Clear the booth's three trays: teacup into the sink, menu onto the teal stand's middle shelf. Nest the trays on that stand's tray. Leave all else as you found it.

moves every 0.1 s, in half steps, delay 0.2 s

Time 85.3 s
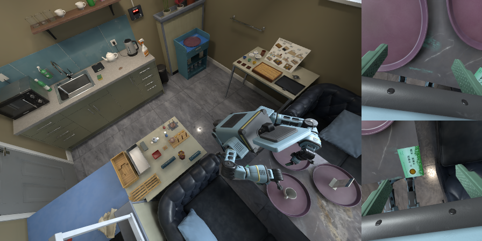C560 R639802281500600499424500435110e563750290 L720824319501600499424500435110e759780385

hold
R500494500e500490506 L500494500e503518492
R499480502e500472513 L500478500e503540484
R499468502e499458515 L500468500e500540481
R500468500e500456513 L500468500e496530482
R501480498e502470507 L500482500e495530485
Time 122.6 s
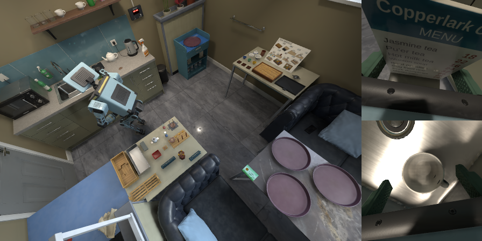C560 R088841621481598503517500599110e167794651 L147946531418557497496500600100e186874467

R507410445501500504500e489454471
R511424427502500507500e490456469
R513440415502500507500
R514452405502500507500
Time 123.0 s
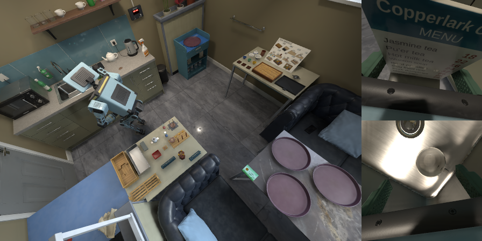C560 R089816613479598503517500599110e166783647 L147946531418557497496500600100e186874467

R515468403502500507500
R513480403501500509500
R511492426500500506500
R507498462
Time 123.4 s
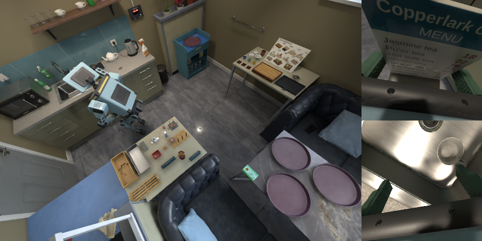C560 R092806596475597505517500599110e162777638 L147946531418557497496500600100e186874467

hold
hold
hold
hold
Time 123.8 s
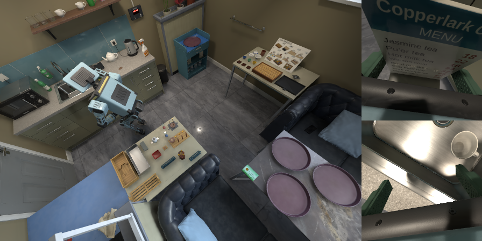C560 R094805583471596505517500599110e160776633 L147946531418557497496500600100e186874467

B499499500
B496497498
B491495495
R502498501 B486492493
Re504492501 B481488491
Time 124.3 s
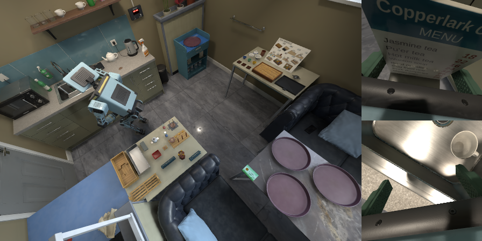C560 R094805584471596505517500599110e161776634 L147946532418557497496500600100e186874468

B475484488
B471482485
B466480483
B462477482
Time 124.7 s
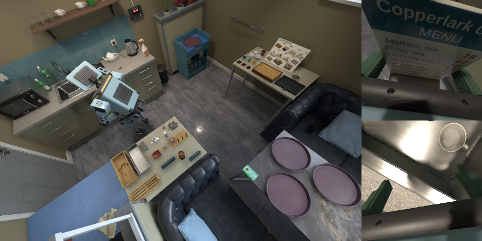C560 R102805591472596506519500598110e173775640 L154946537418557499498500600100e193874473

B458475480
B455473477
B451471475
B448468474
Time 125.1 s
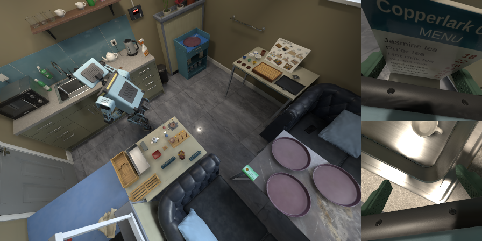C560 R125805608472596507525500597110e196775652 L173946551418557504504500600100e207874484

B445467473
B443466472
B441465471
B439464470
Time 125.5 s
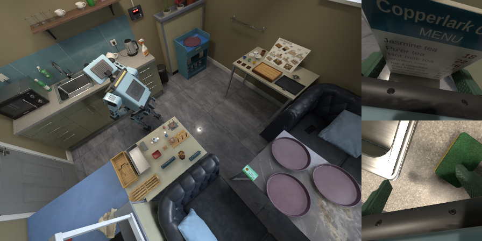C560 R155805628472596509532500595110e229775666 L199946568419557510512500599100e227874498

B437463469
B437462469
B437462469
B437463469
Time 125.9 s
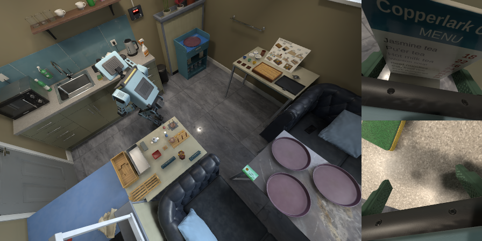C560 R192805648473596512541500591110e269775679 L230946584420557517521500598100e252874512

B437463469
B438464470
B440464470
B442465471
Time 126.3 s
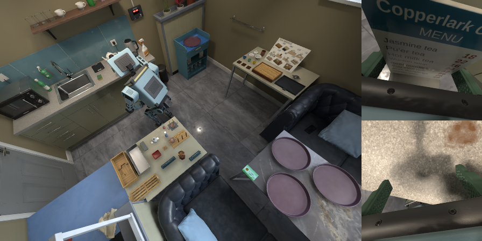C560 R232805666475596514549500587110e312775689 L264946598422557525530500595100e279874525

B444466472
B446468474
B449470475
B452471476
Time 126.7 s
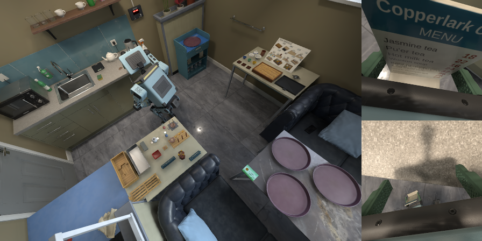C560 R271805679476596516557500582110e353775695 L297946609424557532539500592100e305874534

B456473478
B460476480
B464478482
B468480484
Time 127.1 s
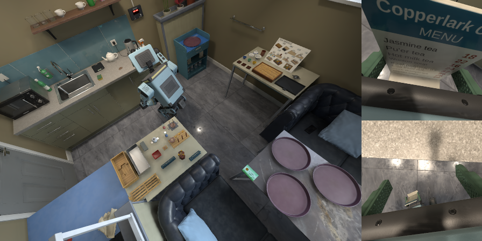C560 R304804687477596518563500578110e387775697 L325946615427557537545500589100e327874540

B472483487
B477486489
B482489491
B488493493
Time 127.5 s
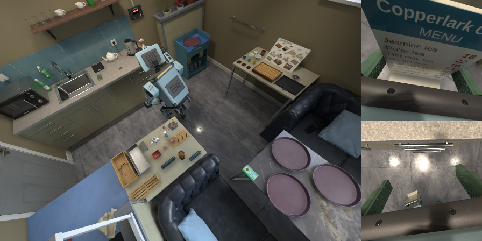C560 R325804690478596519566500575110e410775697 L342946618429557540549500587100e343874543

B493496496
B497498498
B502497495
B506493487
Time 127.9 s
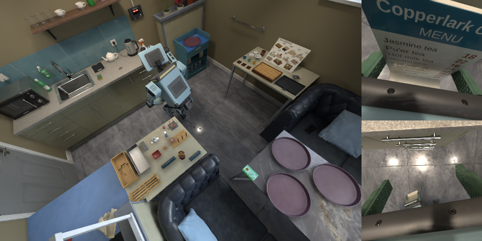C560 R336804692478596520568500573110e419775696 L352946619430557542551500586100e349874544

B509488477
B512484468
B515480460
B518476452
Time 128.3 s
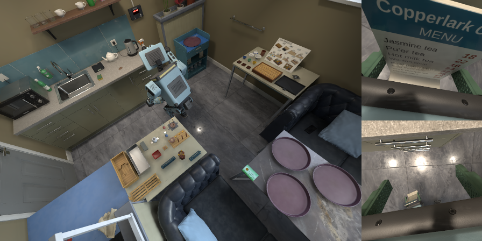C560 R339804697479596521570500571110e424775701 L353946623431557544554500584100e348874551

B521472445
B523468439
B525466434
B526464429
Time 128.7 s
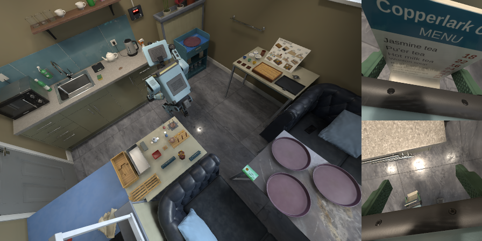C560 R358804720482596523579500562110e444775714 L362946646437557553564500577100e348874576

B527462425
B528460423
B529460423
B528461423
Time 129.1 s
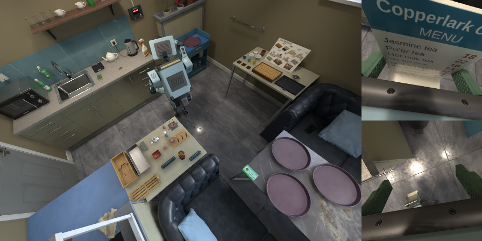C560 R392805753487596526590500544110e477775729 L381946679449557564578500562100e354874615

B527461424
B527462427
B526464431
B524467434
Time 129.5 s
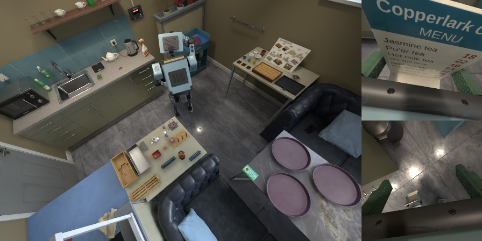C560 R446805782494596528598500519110e516775737 L416946714468557575592500539100e370874655

B522470440
B520473446
B518476453
B515480461
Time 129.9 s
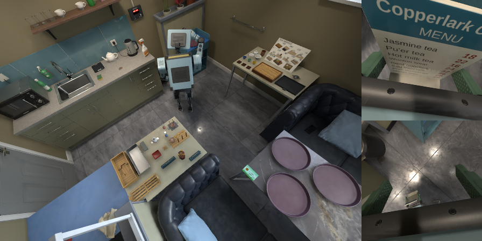C560 R486805794499596529600500502110e551775737 L444946732482557580597500522100e391874685

B512485469
B509490478
B505494487
hold
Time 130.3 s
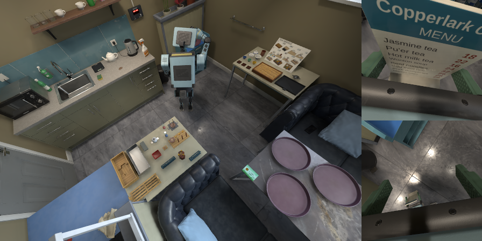C560 R517805798503596529599500488110e571775733 L467946742493557582600500509100e406874701

hold
hold
hold
hold
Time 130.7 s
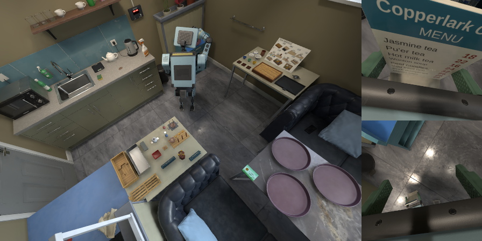C560 R525804798504596529599500485110e575775732 L473946744495557582600500506100e409874704

hold
hold
hold
B504497500
B510493499
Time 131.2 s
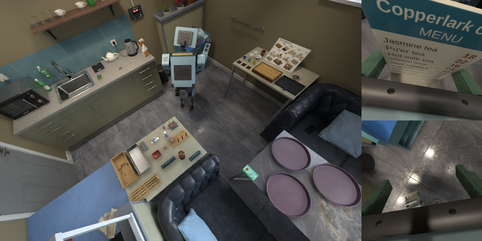C560 R524805798504596529599500485110e575775732 L473946744495557582600500506100e409874704

B517488498
B523483498
B528478498
B532475497
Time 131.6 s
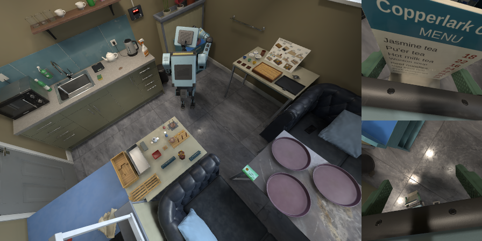C560 R528804801505596529599500485110e578775735 L476946748496557582600500505100e413874708

B537472496
B541469496
B544466496
B547465496
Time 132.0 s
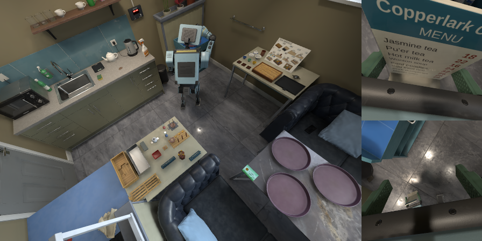C560 R541804813505596529599500484110e591775747 L489946760496557582600500504100e425874721

B549463496
B549463495
B550462495
B549463495
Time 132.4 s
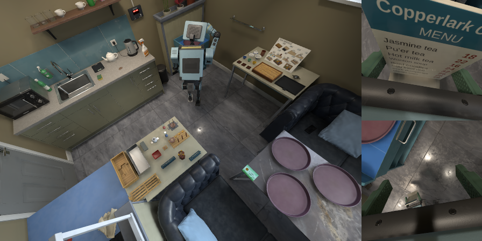C560 R561804832505596529598500482110e610775764 L508946779497557582600500503100e443874740

B548464496
B546465496
B542468496
B538471496
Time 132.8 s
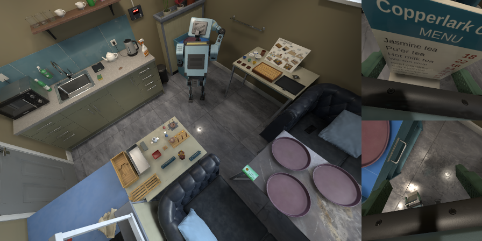C560 R582805850505596529598500481110e630775782 L528946798498557582600500502100e463874761

B535474497
B530477498
B525481498
B519486498
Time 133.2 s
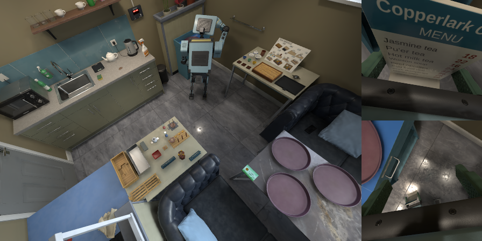C560 R599805865506596528598500480110e646775796 L544946814499557582600500501100e479874777

B513490498
B507495499
B503498501
B503496505
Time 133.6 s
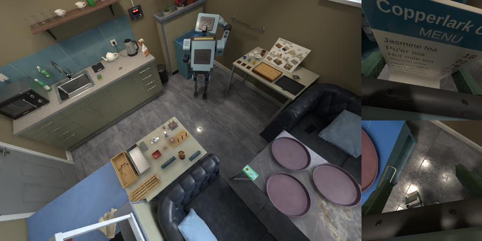C560 R607805872506596528598500479110e654775803 L552946821500557582600500500100e487874785

B506492510
B511487514
B515483519
B518479524
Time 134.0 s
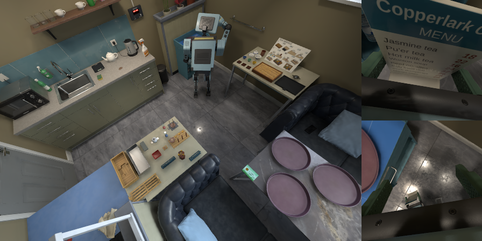C560 R607804874506596529598500481110e655775806 L553946823499557582600500502100e489874785

B521476528
B524472531
B526470534
B528468537
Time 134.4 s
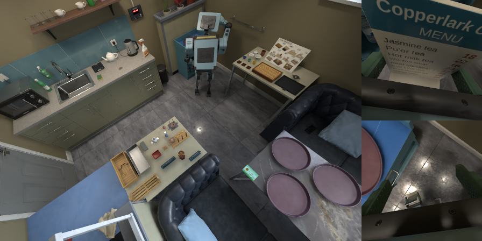C560 R606804884504596529599500488110e659775819 L556946828493557582600500508100e494874787

B530466540
B531465542
B532464542
B532463542
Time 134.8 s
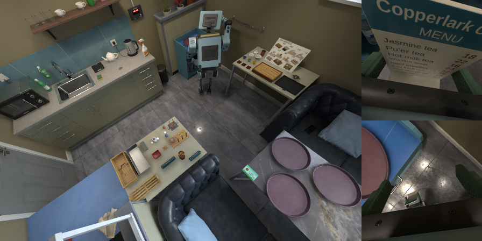C560 R603804899500596529600500499110e662775840 L559946838484557580598500519100e502874790

B532464543
B531465542
B531466540
B529467538
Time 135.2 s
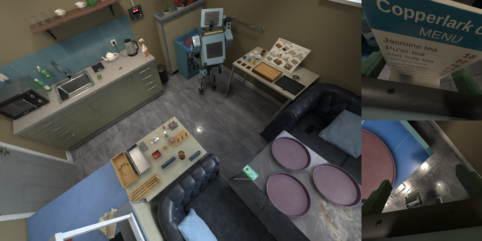C560 R597805915497596529599500512110e663775865 L562946850474557578595500532100e511874794

B527469536
B525471533
B522474530
B519478526
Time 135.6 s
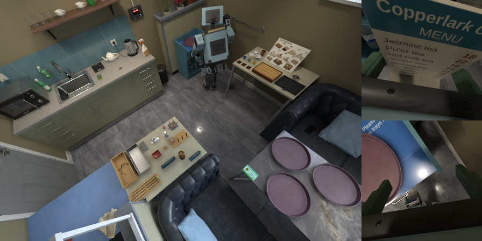C560 R591805928494596528598500522110e661775887 L562946859466557574591500542100e519874799

B516482521
B512485517
B509489512
B505494507
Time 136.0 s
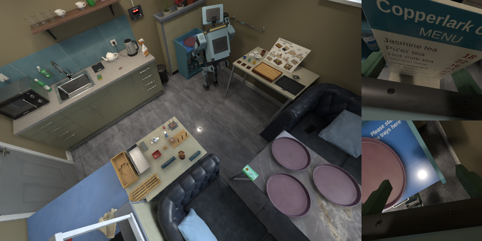C560 R585805938491596528595500530110e659775903 L562946867460557571587500549100e523874803

hold
hold
hold
hold
